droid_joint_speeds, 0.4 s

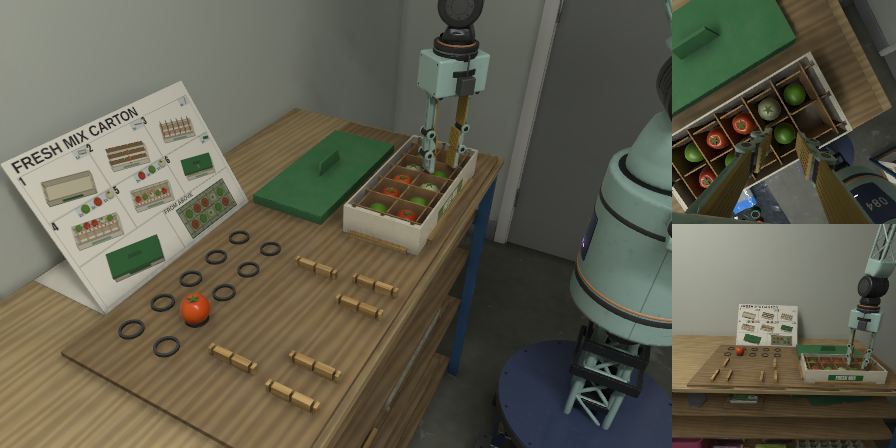R joints -13 24 142 0 13 51, 480 106 102, 0 0 -100, -62 -79 0, 48. Torso joints 147. Base. Camera 161 1184 695, 39 -72 -58, -88 -48 1

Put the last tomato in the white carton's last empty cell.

[-0.26, -0.03, -0.23, 0.00, 0.27, 0.29, 0.67, 0.000, 0.000, 0.000, 0.000]
